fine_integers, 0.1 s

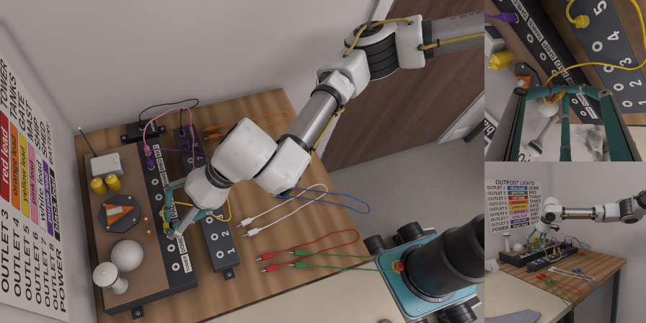R 781 -250 74, 52 -2 -85, -37 90 -24, 10, tips 0 -13 199, 7 4 199, -11 7 199. Base. Camera 756 39 802, -20 -47 -86, -95 32 5
78089,-25046,7449,-5863,25358,-1874,1048,0,-1323,19923,737,424,19857,-1097,730,19949,0,0,0

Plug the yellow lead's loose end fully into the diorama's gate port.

78495,-25042,8658,-5911,25376,-2014,1954,0,-1664,19969,1452,833,19977,-1385,736,19960,0,-5,-2
